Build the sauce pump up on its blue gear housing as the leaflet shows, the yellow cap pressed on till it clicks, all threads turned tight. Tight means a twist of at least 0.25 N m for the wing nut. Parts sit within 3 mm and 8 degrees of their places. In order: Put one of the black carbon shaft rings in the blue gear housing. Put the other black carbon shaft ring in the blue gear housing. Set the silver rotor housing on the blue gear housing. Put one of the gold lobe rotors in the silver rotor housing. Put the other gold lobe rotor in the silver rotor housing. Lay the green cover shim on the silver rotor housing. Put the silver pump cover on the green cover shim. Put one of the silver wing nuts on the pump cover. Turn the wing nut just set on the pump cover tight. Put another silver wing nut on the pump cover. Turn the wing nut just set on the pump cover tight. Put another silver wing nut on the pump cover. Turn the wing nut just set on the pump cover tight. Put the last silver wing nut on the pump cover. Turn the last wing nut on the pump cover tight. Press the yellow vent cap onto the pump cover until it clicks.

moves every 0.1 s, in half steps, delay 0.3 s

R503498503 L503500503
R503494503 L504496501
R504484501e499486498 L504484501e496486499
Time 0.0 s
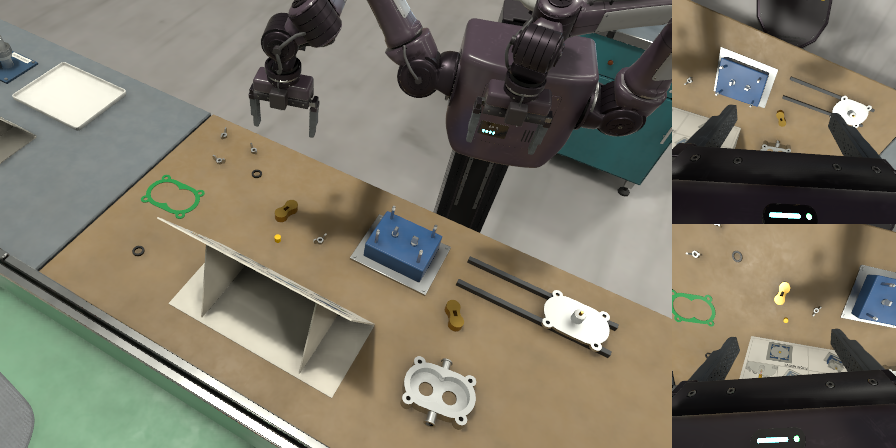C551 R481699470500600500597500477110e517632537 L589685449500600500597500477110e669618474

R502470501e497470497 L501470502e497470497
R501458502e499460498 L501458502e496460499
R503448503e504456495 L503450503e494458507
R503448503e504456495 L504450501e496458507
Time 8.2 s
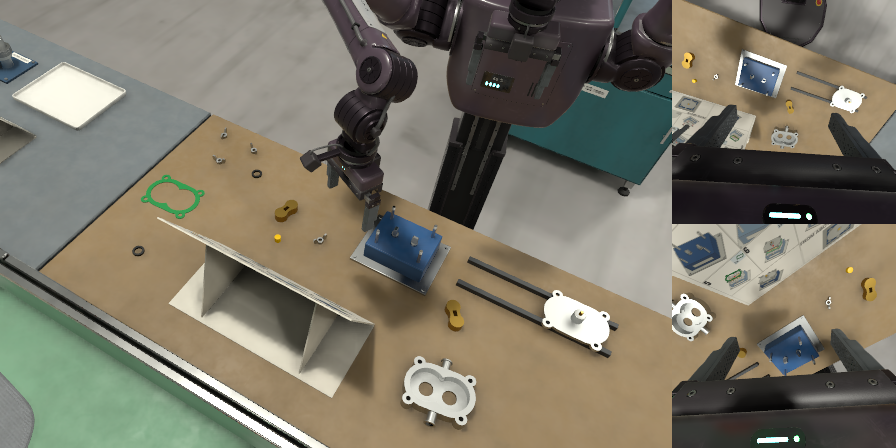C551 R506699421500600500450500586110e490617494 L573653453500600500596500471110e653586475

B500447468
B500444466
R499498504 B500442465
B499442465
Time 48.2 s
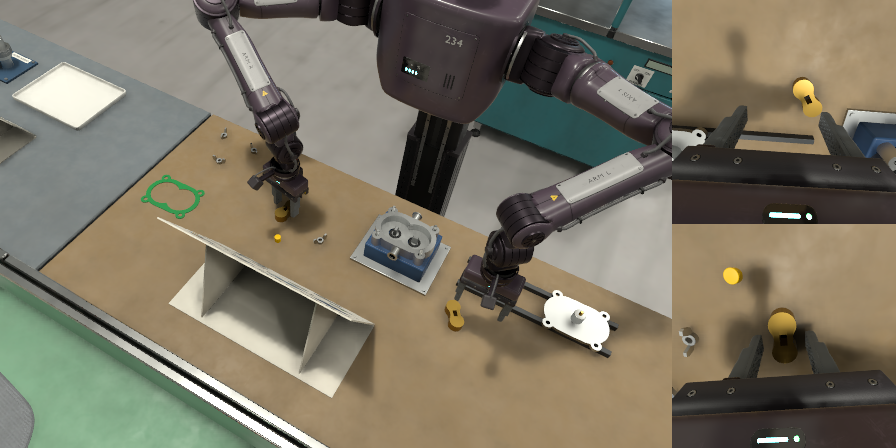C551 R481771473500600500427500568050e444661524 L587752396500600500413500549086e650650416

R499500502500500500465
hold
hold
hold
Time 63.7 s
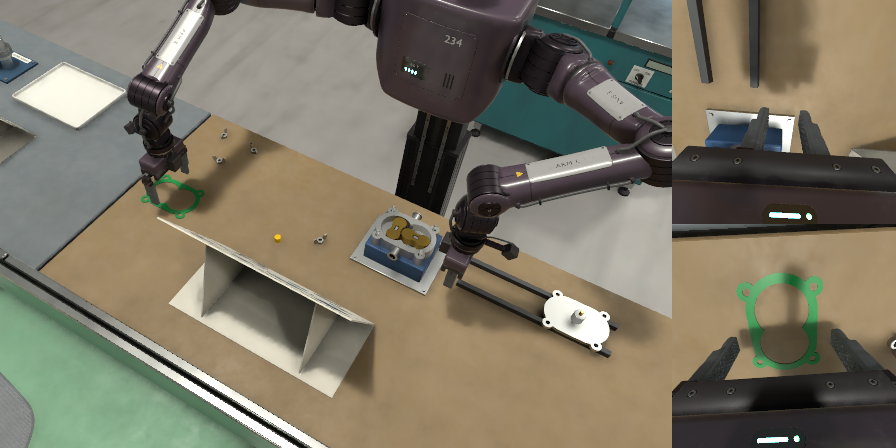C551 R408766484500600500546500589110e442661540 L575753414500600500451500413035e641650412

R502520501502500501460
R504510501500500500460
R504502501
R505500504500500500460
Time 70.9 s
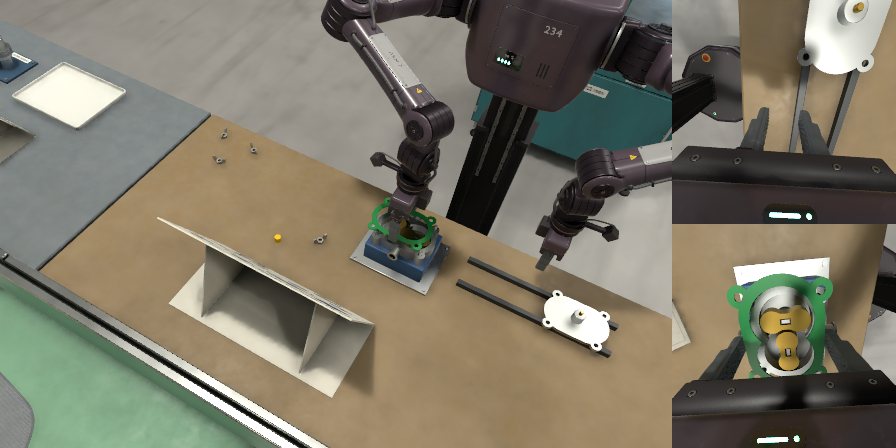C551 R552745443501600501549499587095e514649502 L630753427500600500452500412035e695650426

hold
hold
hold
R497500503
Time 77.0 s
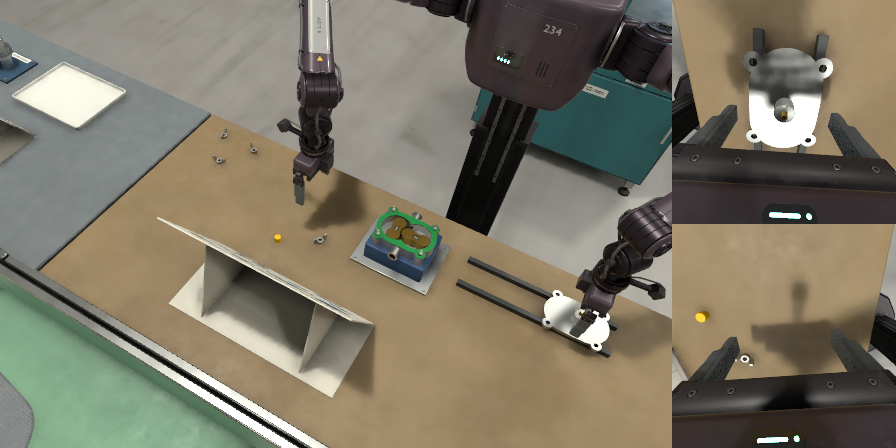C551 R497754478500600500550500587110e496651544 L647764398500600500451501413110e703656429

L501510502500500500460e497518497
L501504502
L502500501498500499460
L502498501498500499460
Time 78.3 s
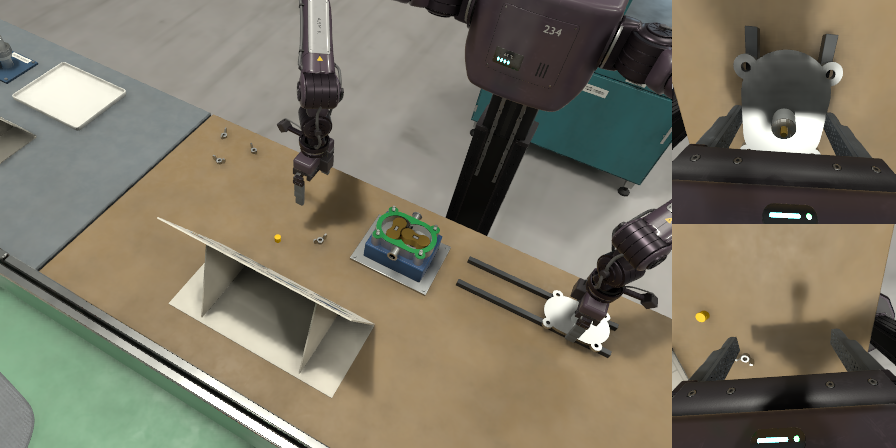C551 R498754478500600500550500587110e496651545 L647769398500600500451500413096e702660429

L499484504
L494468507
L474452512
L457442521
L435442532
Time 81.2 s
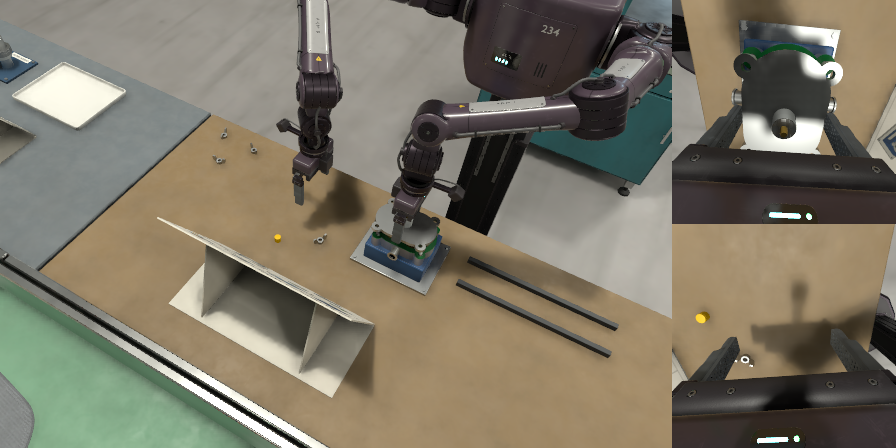C551 R497754478500600500550500587110e496651545 L551746444500600500451501413096e621651438

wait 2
L506494500
hold
L506492502
hold
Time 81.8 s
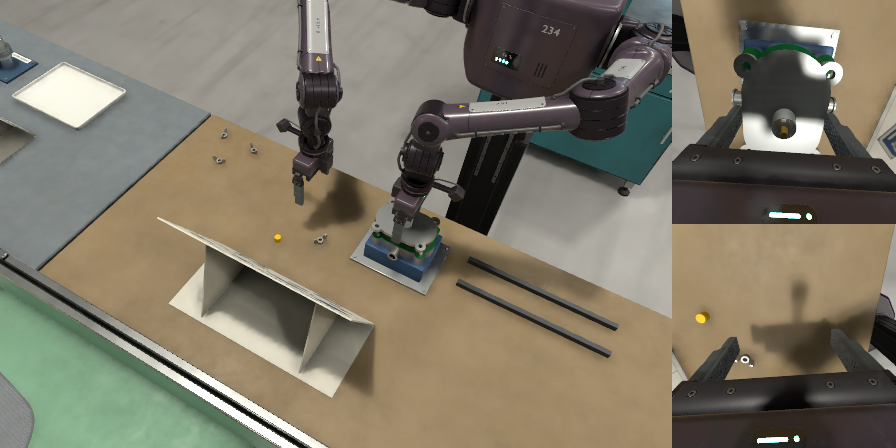C551 R497754478500600500550500587110e496651545 L551745444500600500451500413096e622651438

hold
L506496500
L508500500
L508504500
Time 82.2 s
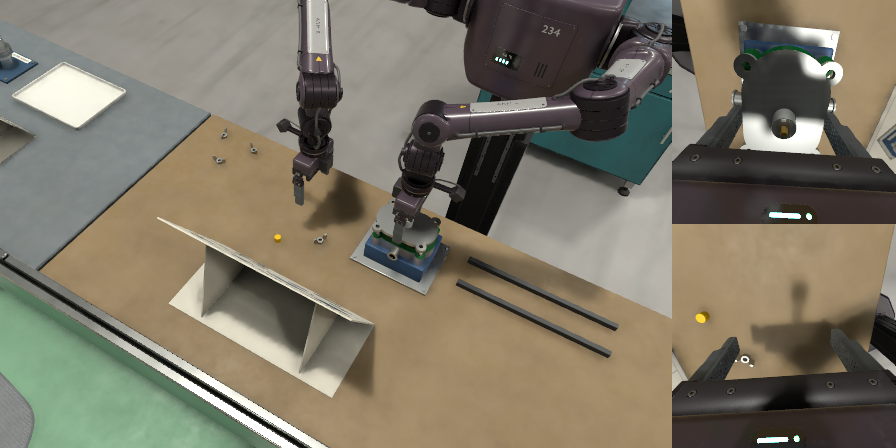C551 R497754478500600500550500587110e496651545 L552745444500600500451500413096e622650438

L506504500
L506506500
L506508502
L503508503
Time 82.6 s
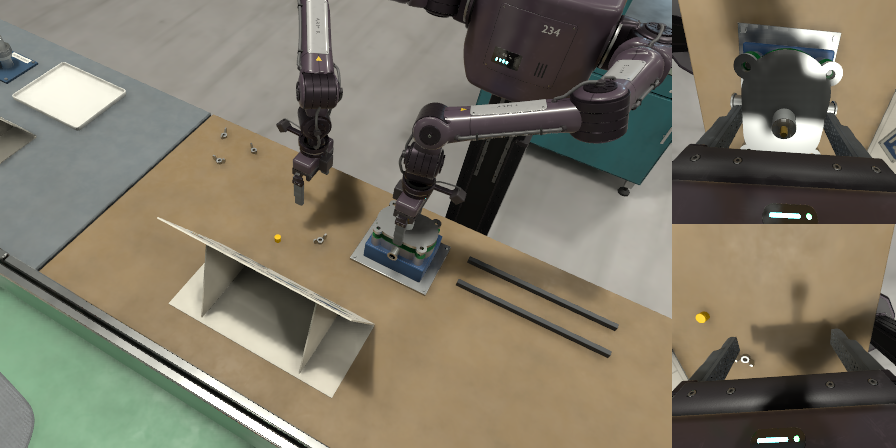C551 R497754478500600500550500587110e496651545 L552748444500600500451500413096e622652438

L504504501500500500500
hold
L504496501
hold
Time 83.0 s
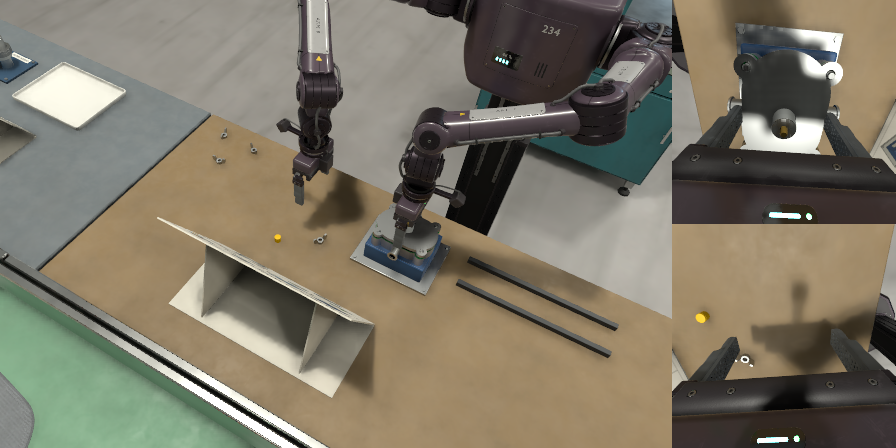C551 R497754478500600500550500587110e496651545 L553750444500600501451501413096e622653438

hold
L504498501500500500514
hold
hold
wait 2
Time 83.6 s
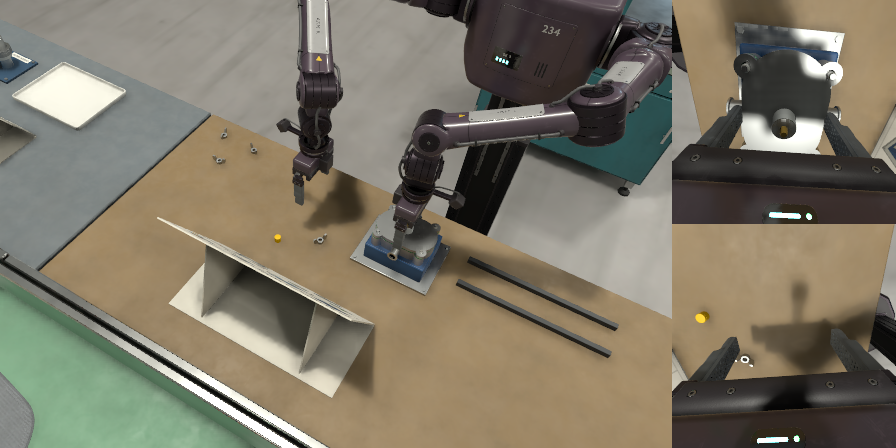C551 R497754478500600500550500587110e496651545 L553750444500600500451500413096e622653438

L504500501
L504490501
L503472503
L504452501500500500460
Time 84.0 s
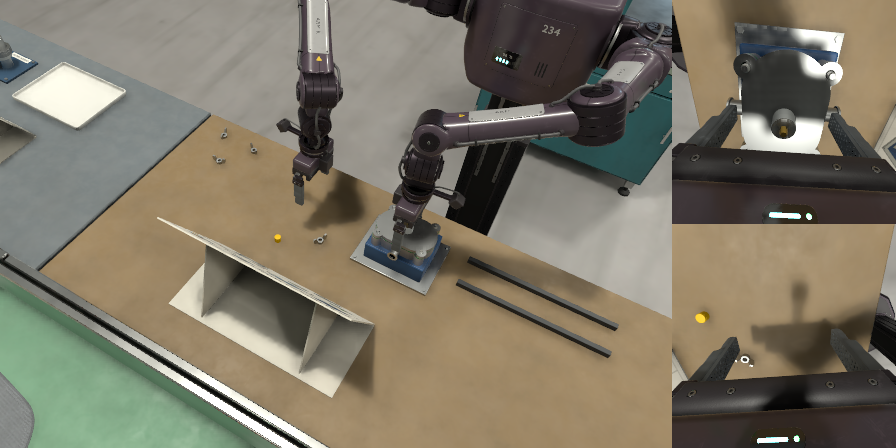C551 R497754478500600500550500587110e496651545 L552750444500600500451500413110e622653438

L504440501500500500460e500462506
L503442503500500500460e497454512
L503454503e497460512
L504470501500500500460
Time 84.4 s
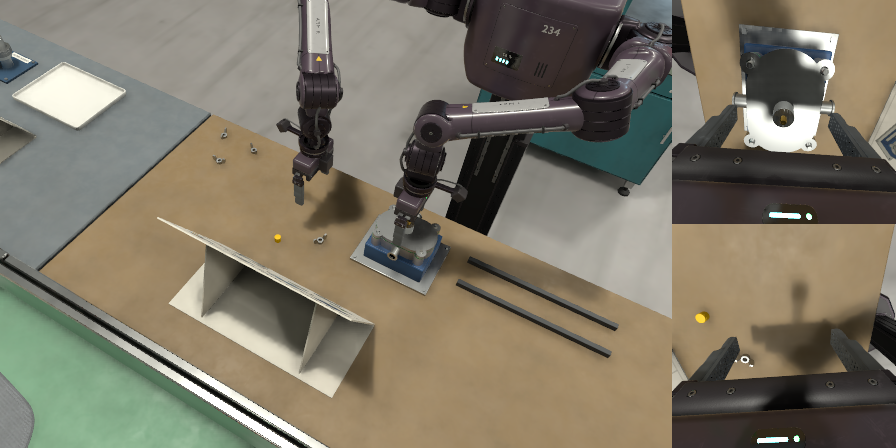C551 R497754478500600500550500587110e496651545 L552740444500600500451500413107e623648438

L504488499500500500460
L504498501500500500469
hold
L504498501
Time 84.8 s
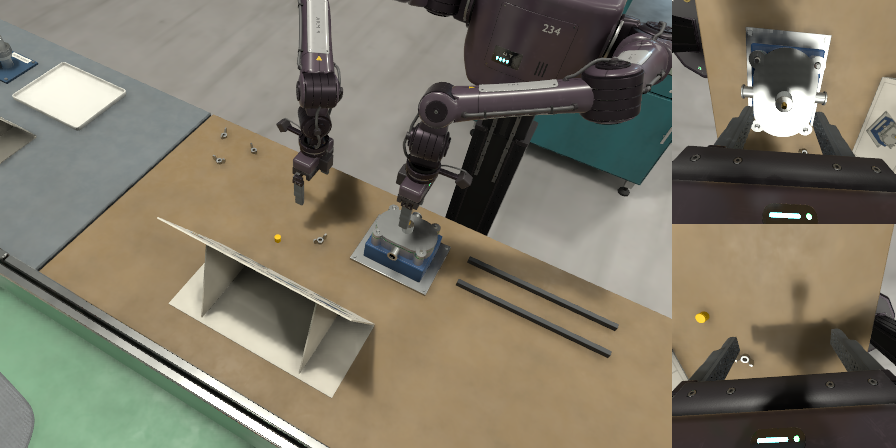C551 R497754478500600500550500587110e496651544 L552735444500600500451500413050e623642439

hold
hold
B501501496
B506502486
B513503471
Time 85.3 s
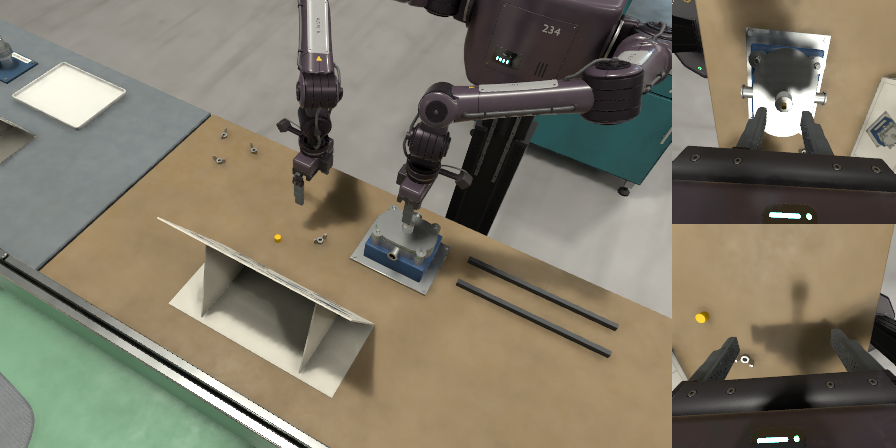C551 R497754478500600500550500587110e496651545 L552735444500600500451500413040e623642439

B520504456
B526506445
B530507436
B531506431
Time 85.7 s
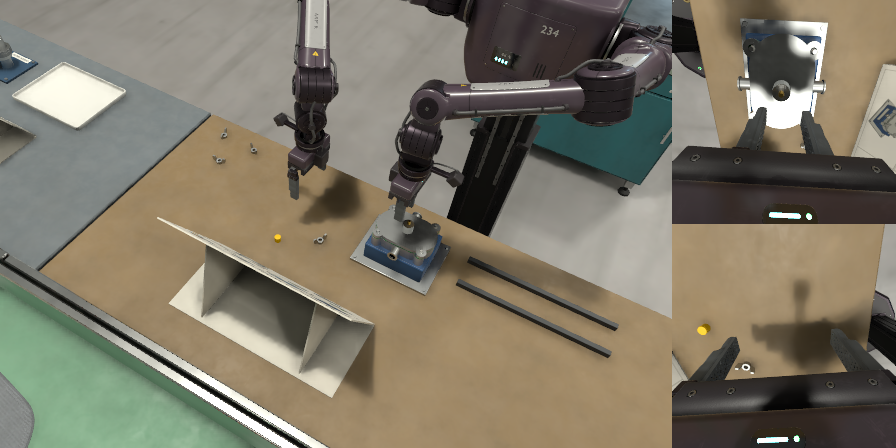C551 R492753484500600500557500582110e495651550 L544735445500600500444500417040e614642434

B531506430
B530506432
B528506438
B524505448
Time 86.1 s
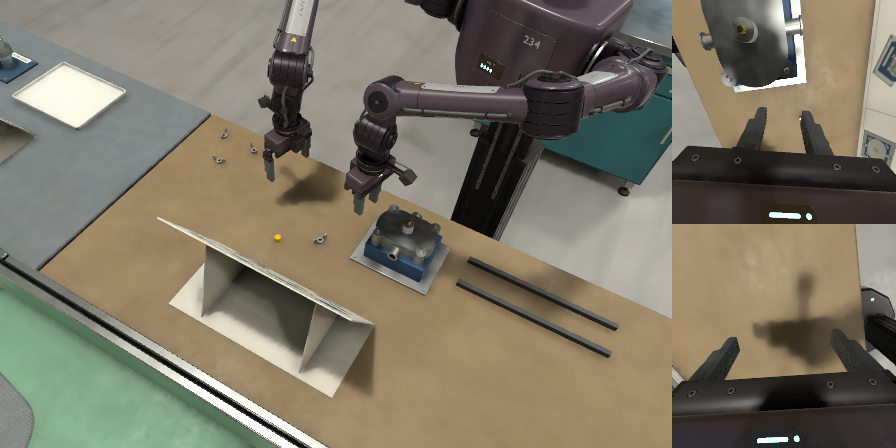C551 R478754500500600500572499569110e496651564 L522735451500600500428500431040e588642427

B518504461
B511503475
B504501489
hold
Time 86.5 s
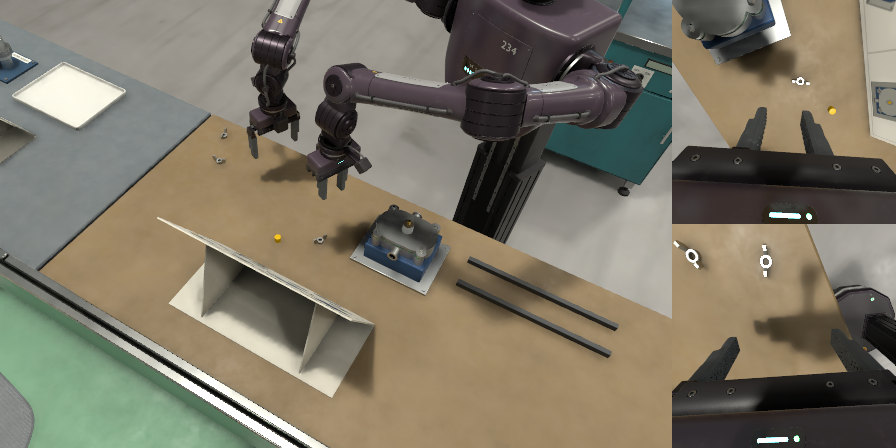C551 R470754514501600500583499556110e499651575 L505735459501600500418500443040e567642424

hold
hold
hold
hold
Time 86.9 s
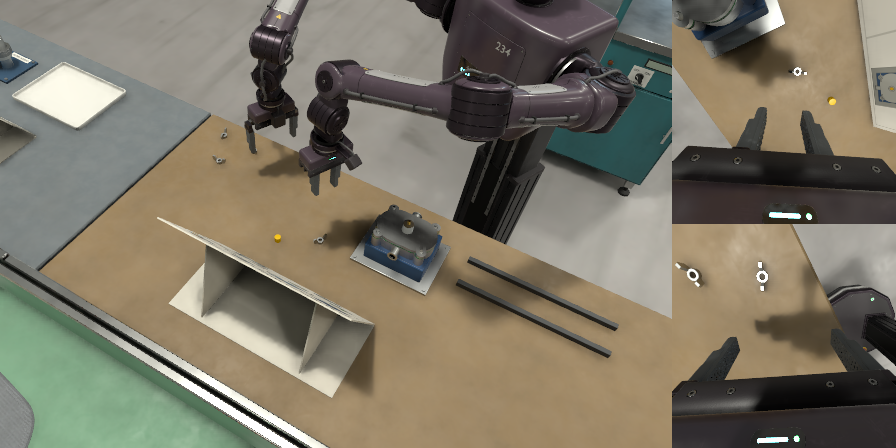C551 R471753517500600500584500555110e499650577 L504734461500600500417500445040e565642424

hold
hold
hold
L504510495500518500500
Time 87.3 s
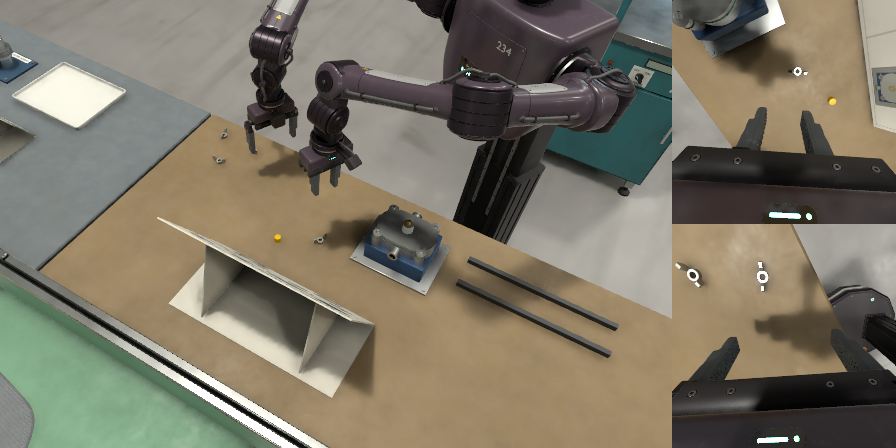C551 R470754516501600500584499555110e499651576 L504735461500600500417500445040e565642424

L503528488500540500500
L502542484500560500500
L499552479500572500500
L500558477502580501500
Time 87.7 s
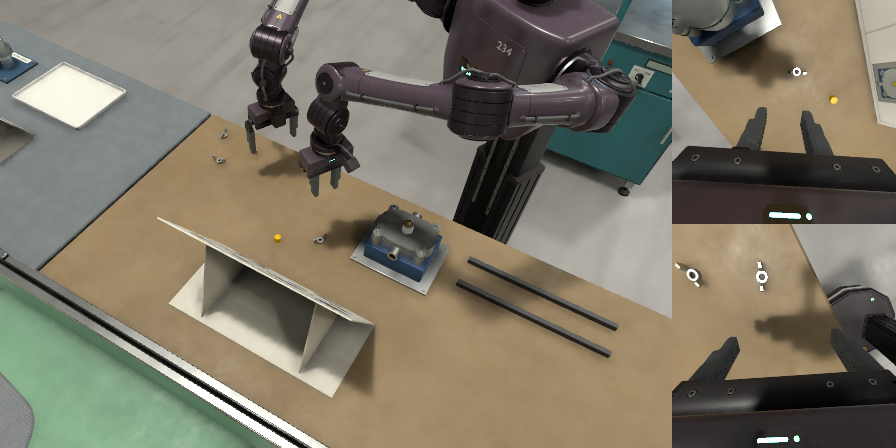C551 R470754517500600500584500555110e499651576 L504739459501600500407501463040e565643424

L502560476501582502500e492510512
L504560478499580502500e491524510
L501558480499572502500e492550500
L502552484500556500500e493556494
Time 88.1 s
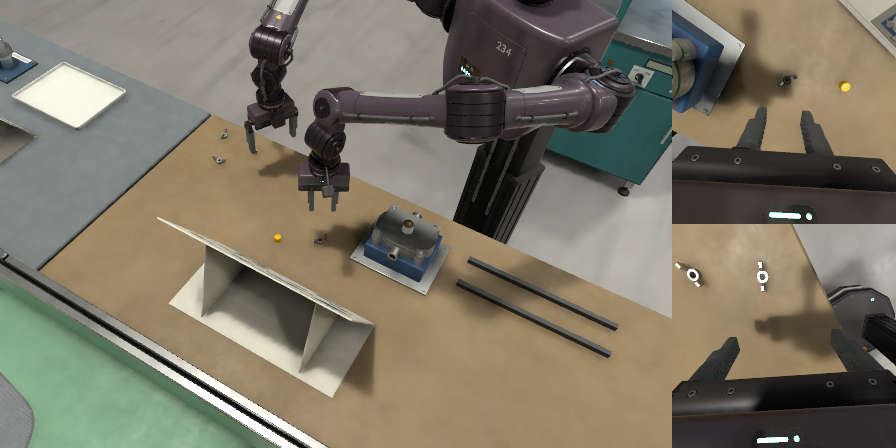C551 R470754516500600500584500555110e499651576 L503752454501600500403501522040e563645426

L503542488500538500500e495546496
L504524495499518502500
hold
hold
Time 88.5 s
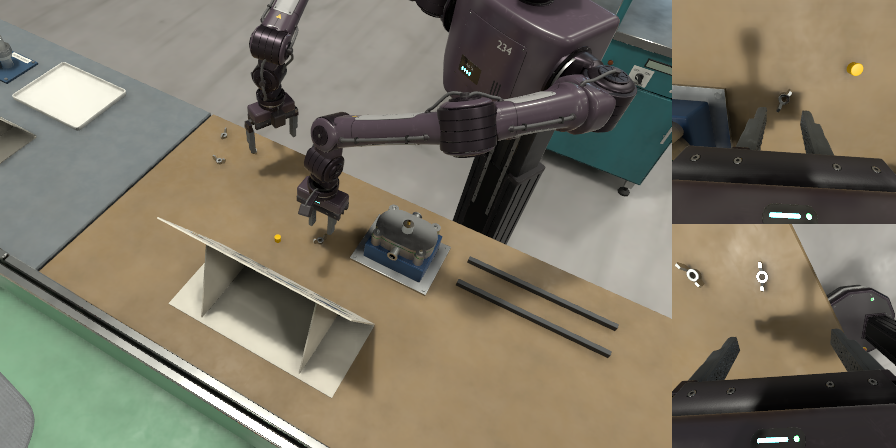C551 R470754516500600500584500555110e499650576 L503763452501600500417501556040e562655425

L502496501500500500500
hold
hold
hold
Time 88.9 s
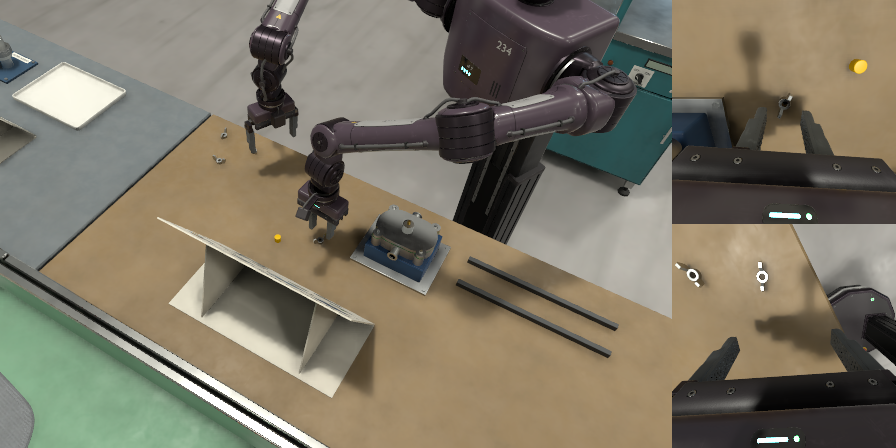C551 R470754517500600500584500555110e499650576 L503763452500600500418500557040e562655425

hold
L504518499
L503536497
L503542497502500501500e496546505
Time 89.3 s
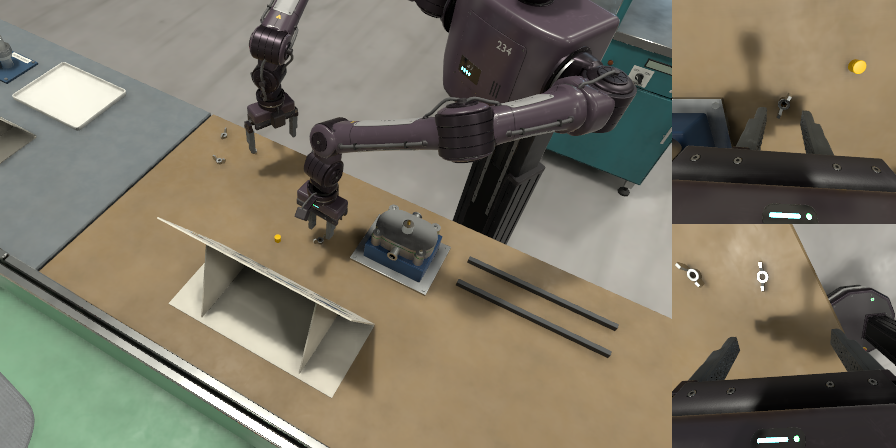C551 R470754516500600500584500555110e499650576 L503763452500600500418501557040e562655425

L501536498501500502460e499546502
L504526499e496526507
L504512499e495512509
L504504501500500500500
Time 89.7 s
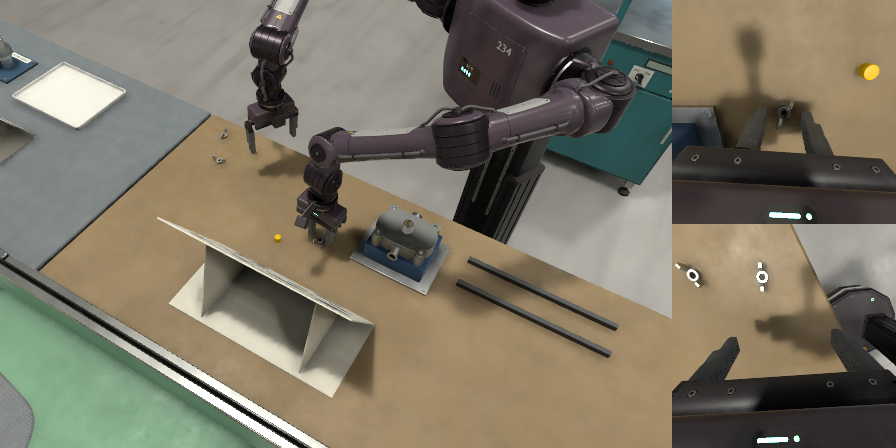C551 R470754517500600500584500555110e499651576 L503772451500600500418500557040e562663425

hold
hold
hold
hold
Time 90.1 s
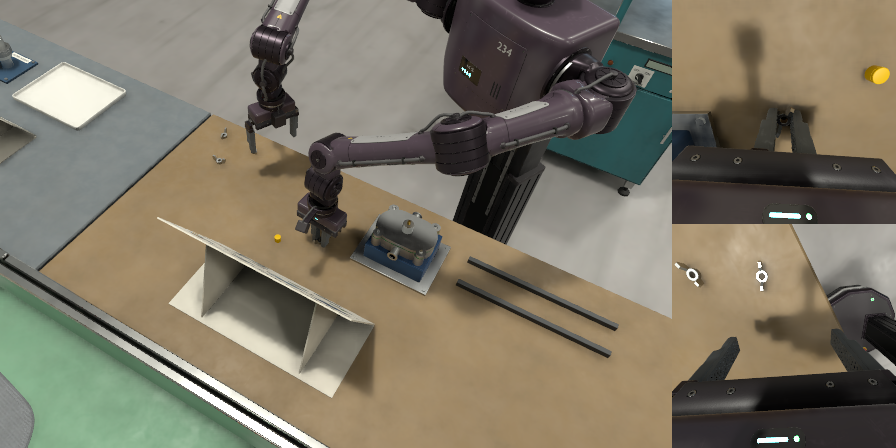C551 R470753517500600500584500555110e499651576 L503773451500600500418500557015e562664426

hold
L504476499
L507448498
L519422493
L534408489
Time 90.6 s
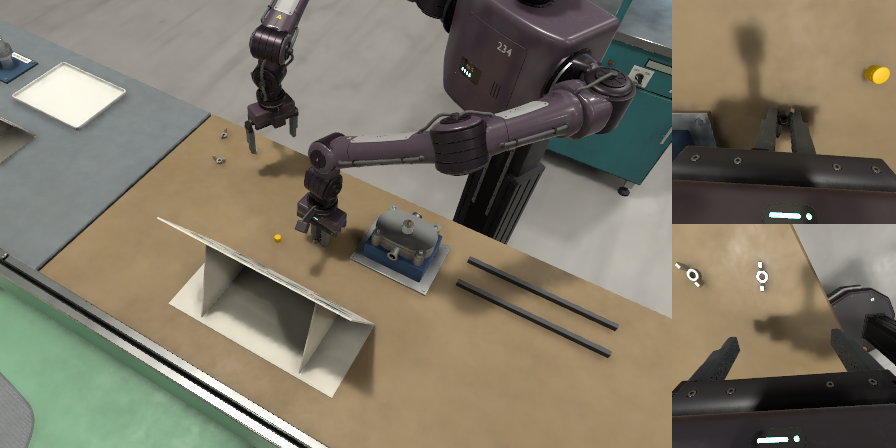C551 R470754517500600500584500555110e499651576 L503772451500600500418500557015e562663425

L554408477
L570416471
L584430465501498498500e556446439
L594444461
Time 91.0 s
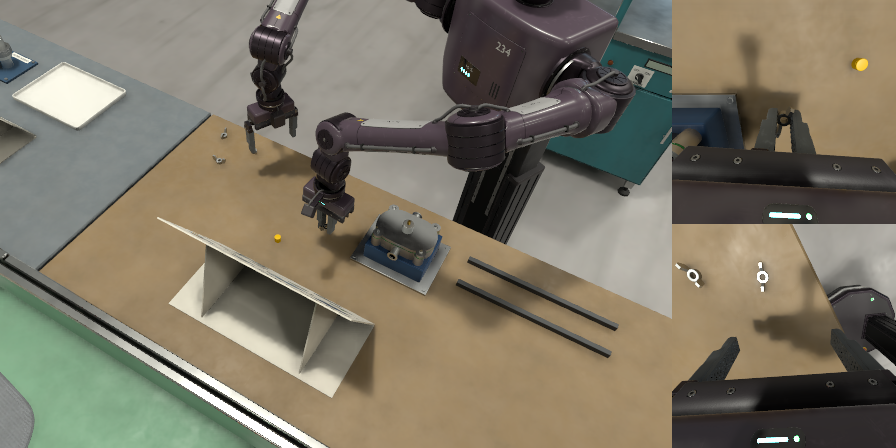C551 R470754517500600500584500555110e499651576 L511751448499600500418499557015e568650415

L600458461501498498500
L603470458
L605482456
L607494457499498498500
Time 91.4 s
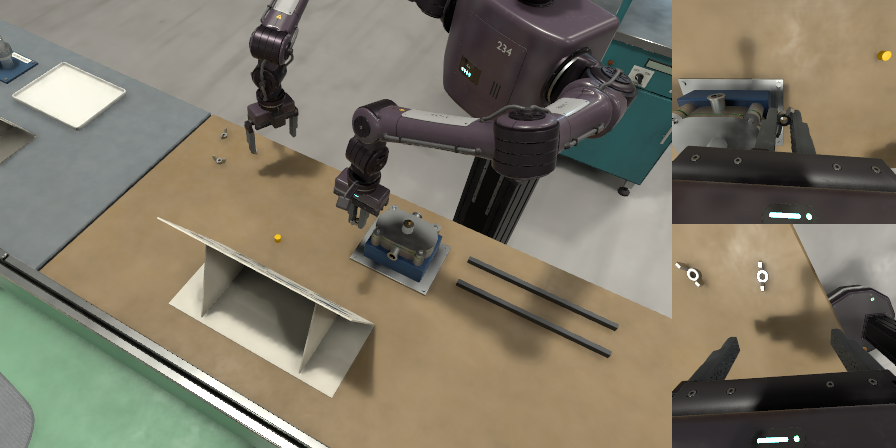C551 R470754516500600500584500555110e499650576 L528741440500600500417499556015e583640400

L600508459e580498458
L587520464500498500500e571506468
L563530476
L537532487
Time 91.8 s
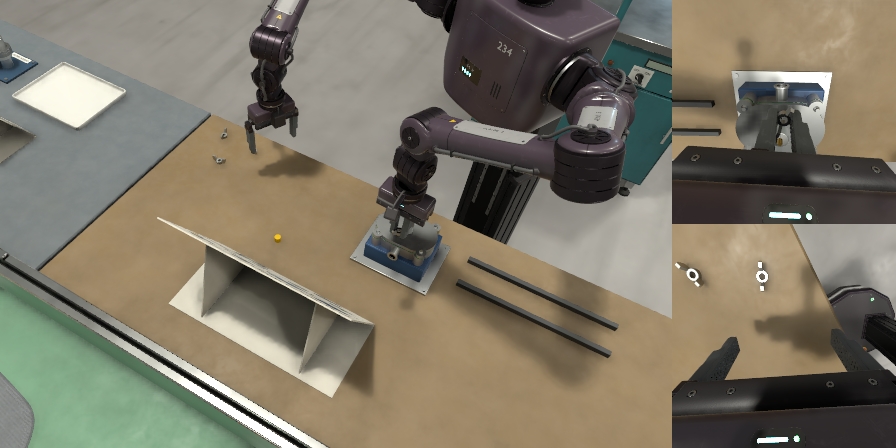C551 R470754516500600500584500555110e499651576 L550739431500600500416500555015e602639389

L516520496
L506506500
hold
hold
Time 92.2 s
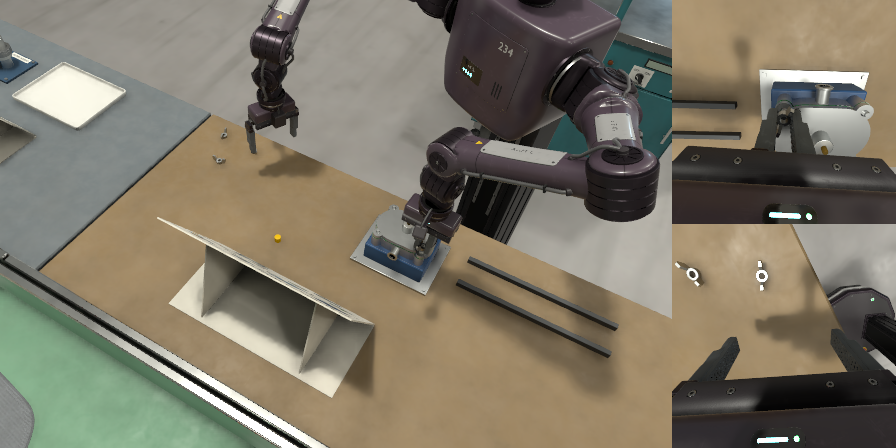C551 R470754516500600500584500555110e499651576 L559745427500600500416500555015e609642385

L502504501
L501510502
L501512502
L501510502500508500500
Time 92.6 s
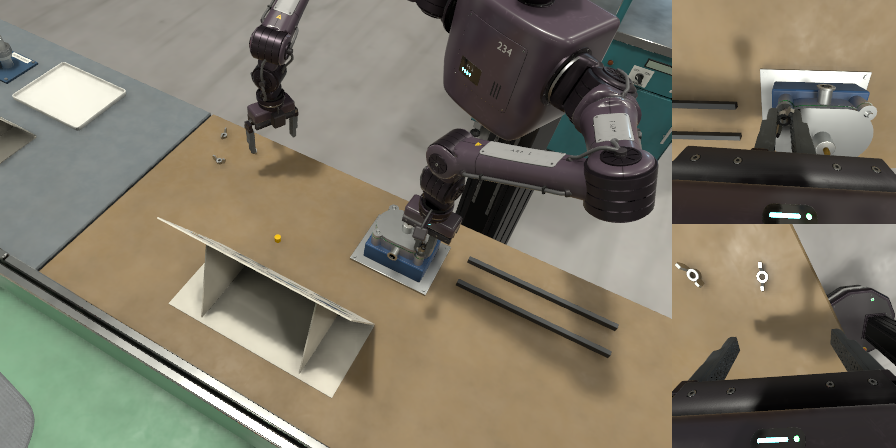C551 R470754517500600500584500555110e499651576 L559746428500600500416500554015e609642385

L504506501500544500500
L504502501500584500500e490486508
L504502501500602500500
L504502501500606500500
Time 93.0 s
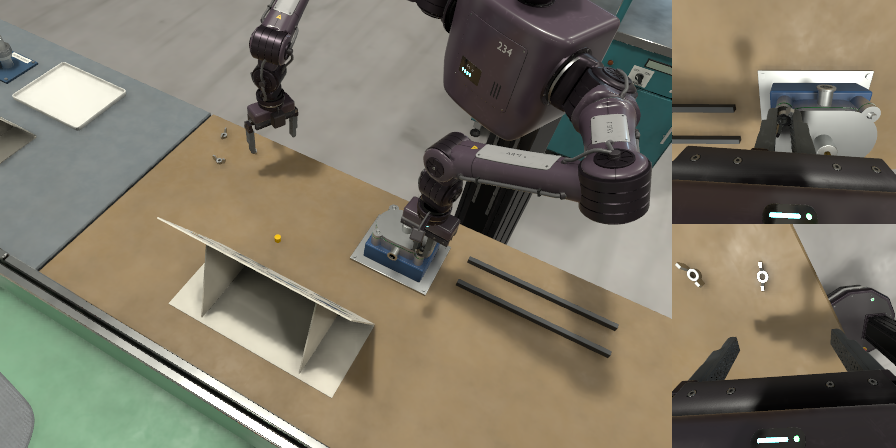C551 R470754516500600500584500555110e499651576 L559748428500600500431500572015e608643385

L504502501500606500500
L504502501500600500500e496500501
L504498501500562500500
L504492501500524500500
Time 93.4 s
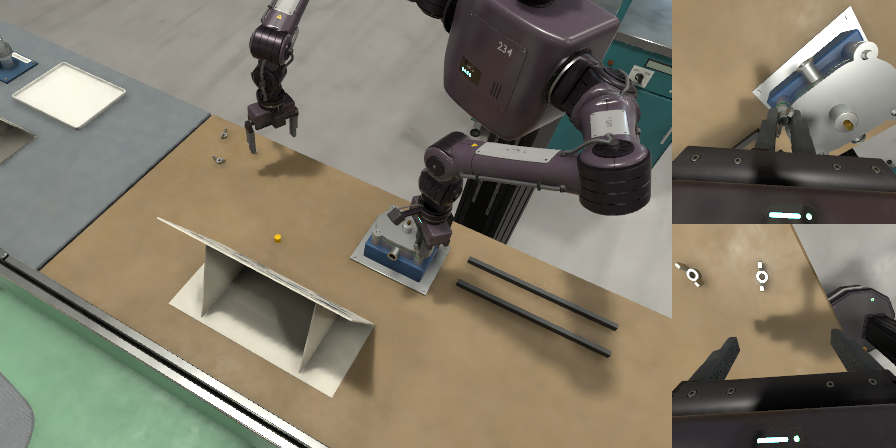C551 R470754517500600500584500555110e499651576 L559748428500600500493500600015e607639387

hold
hold
hold
R504498501 L504492501500500500528
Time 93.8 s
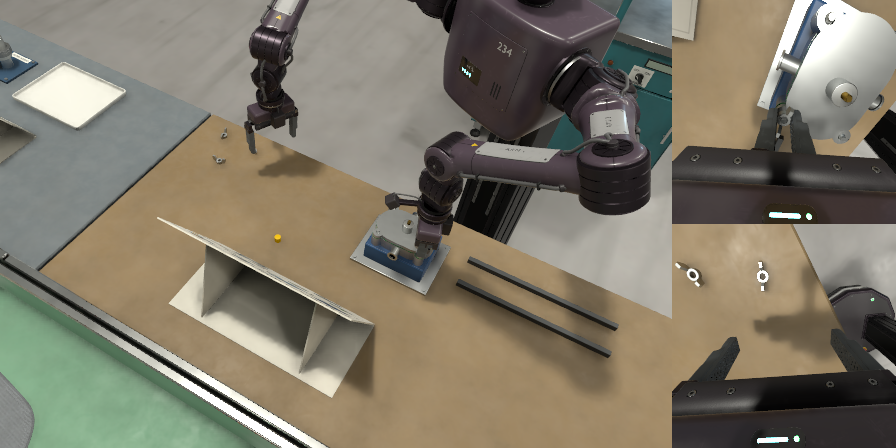C551 R470754516500600500584499555110e499651576 L559748428500600500521500598015e607639387

hold
hold
hold
hold
hold
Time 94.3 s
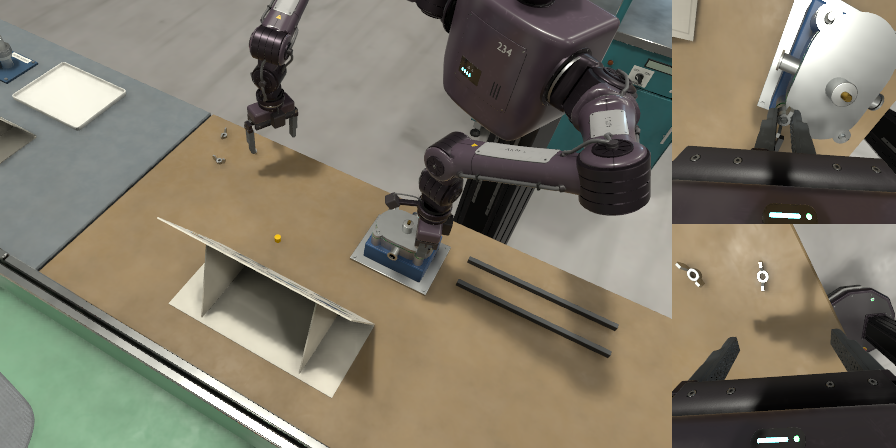C551 R470754516500600500584500555110e499651576 L559747428500600500521500598026e607639387

hold
hold
L503496497
L502488492
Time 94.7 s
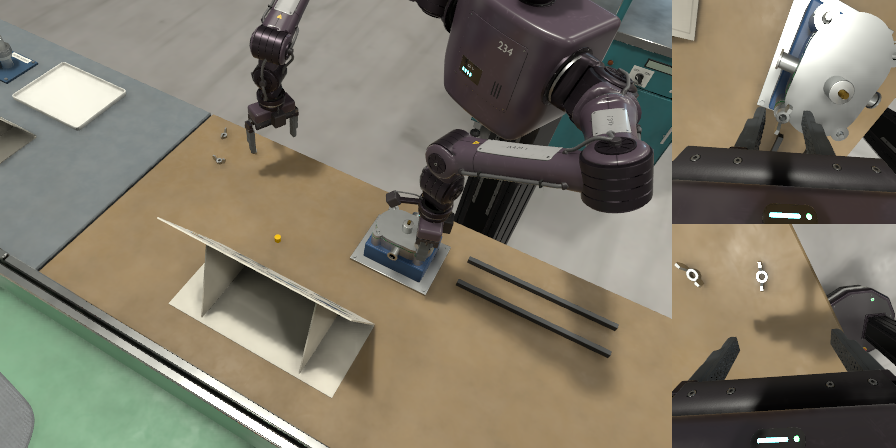C551 R470754516500600500584500555110e499651576 L559747428500600500521500598043e607639387

L514486485500496500500
L536492475500492500500
L537498462500488500500e555518480
L519500453502486501500e545524485
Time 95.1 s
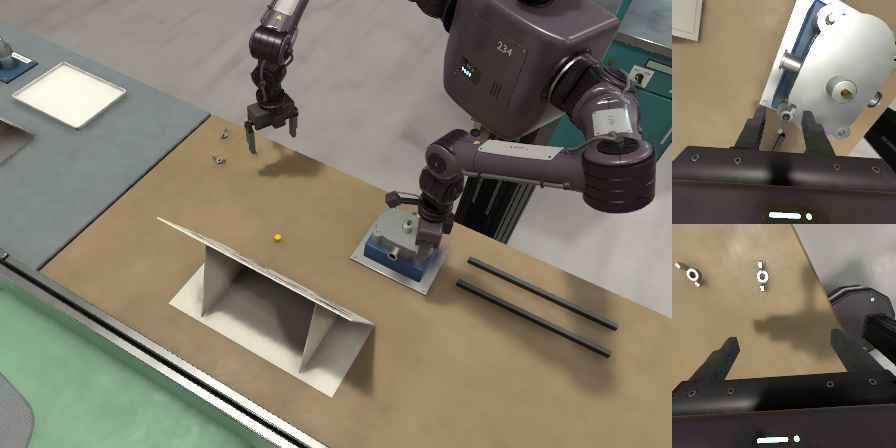C551 R470754517500600500584500555110e499651576 L561745426500600500519500598043e609638386

L491502456500486500500e517522492
L462500471498488499500
L448500492500488500500
L448498515500486500500
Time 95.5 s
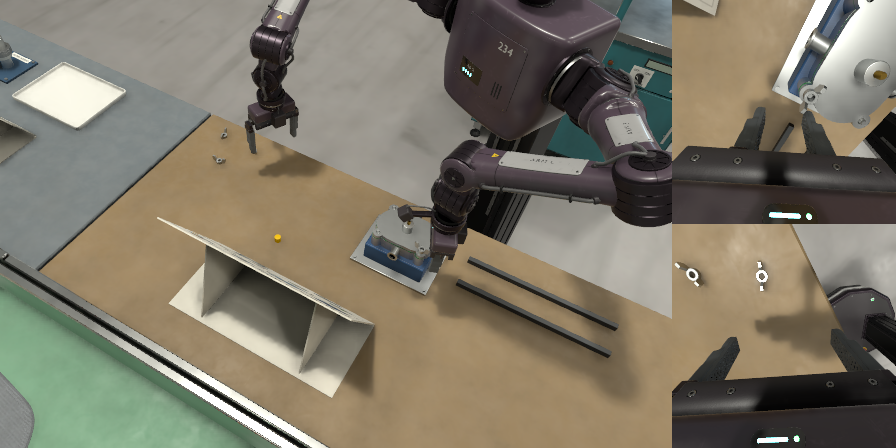C551 R471753516500600500584500555110e499651576 L563745418500600500510500599043e619642383

L464498534499486502500
L491500547499486502500
L520498547499486502500
L546498535500488500500
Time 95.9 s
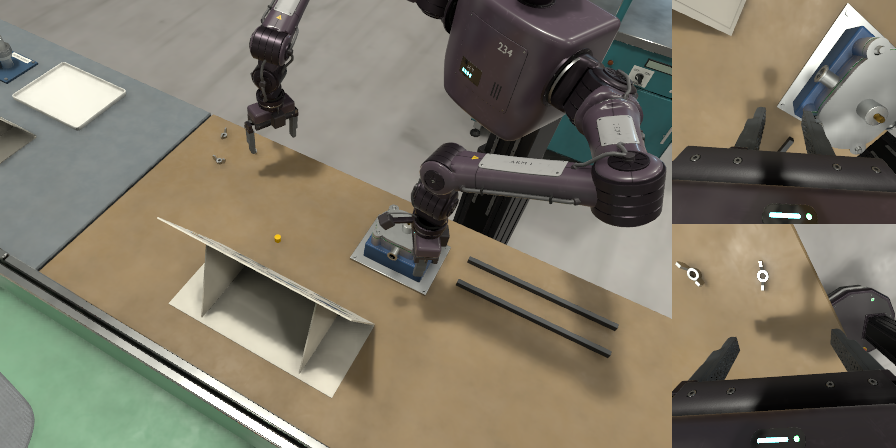C551 R470754516500600500584499555110e499651576 L553745419501600500500500600043e610643385

L562500515500488500500
L565500491500486500500
L548500470500486500500e553498488
L523500454501488498500
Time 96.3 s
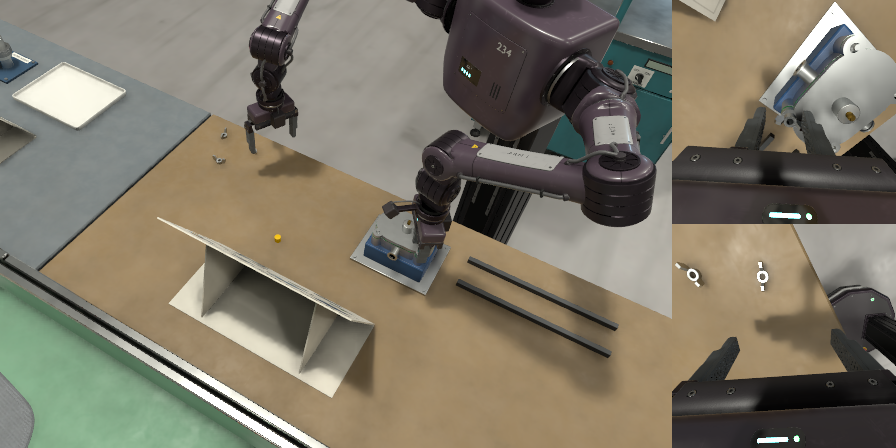C551 R470754517500600500584500555110e499651576 L562745426500600500489500599043e612644384

L494500453501488498500
L465500461500486500500
L450500484500486500500
L450500509498488499500
